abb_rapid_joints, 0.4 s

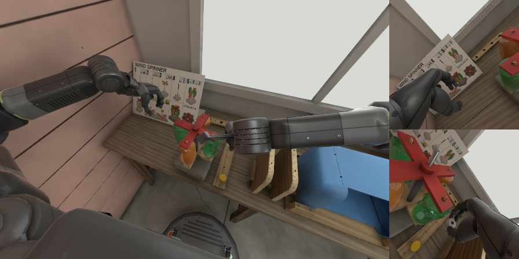R joints 100 24 -103 127 -128 85 -87, 392 -26 937, 3 -12 -99, 97 23 1, 17, tips 16 31 124, 24 64 125, 7 63 125, -10 41 57, -22 41 51. L joints 84 75 -77 120 71 -63 33, 454 299 981, 0 0 -100, -97 26 0, 36, tips 15 -21 124, 24 -73 126, 6 -72 125, -10 -40 66, -21 -39 60. Torso joints 281. Base. Head 16 48. Camera 91 23 1366, 60 18 -78, 27 -96 -1
T_ROB_R: MoveAbsJ [100.5,23.5,-103.2,126.7,-128.0,85.2,-87.3], vmax, fine, tool0;
T_ROB_R: g_MoveTo 17.5;
T_ROB_R: Set_thumb [15.8,31.0,124.0];
T_ROB_R: Set_index [23.9,64.0,124.8];
T_ROB_R: Set_middle [6.5,62.9,124.8];
T_ROB_R: Set_ring [-9.6,41.2,56.6];
T_ROB_R: Set_little [-21.7,41.0,51.5];
T_ROB_L: MoveAbsJ [84.4,75.1,-77.0,119.6,71.3,-63.3,32.8], vmax, fine, tool0;
T_ROB_L: g_MoveTo 36.5;
T_ROB_L: Set_thumb [14.5,-20.9,124.4];
T_ROB_L: Set_index [23.6,-72.5,125.8];
T_ROB_L: Set_middle [6.0,-72.2,125.0];
T_ROB_L: Set_ring [-10.0,-39.9,65.8];
T_ROB_L: Set_little [-21.3,-39.0,59.6];
Set_torso [281.1];
Set_base [0.0,0.0,0.0];
Set_head [15.6,48.2];

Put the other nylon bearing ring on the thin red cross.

T_ROB_R: MoveAbsJ [109.9,18.2,-92.4,121.5,-112.0,90.2,-91.6], vmax, fine, tool0;
T_ROB_R: g_MoveTo 2.7;
T_ROB_R: Set_thumb [17.2,45.9,119.7];
T_ROB_R: Set_index [22.6,56.4,122.6];
T_ROB_R: Set_middle [6.3,55.3,121.9];
T_ROB_R: Set_ring [-10.6,43.2,55.6];
T_ROB_R: Set_little [-21.4,41.1,51.0];
T_ROB_L: Set_thumb [14.7,-20.8,124.4];
T_ROB_L: Set_index [23.5,-72.6,125.8];
T_ROB_L: Set_middle [6.0,-72.2,124.9];
T_ROB_L: Set_ring [-10.0,-40.0,65.4];
T_ROB_L: Set_little [-21.0,-39.0,59.6];
Set_base [0.1,0.0,0.0];
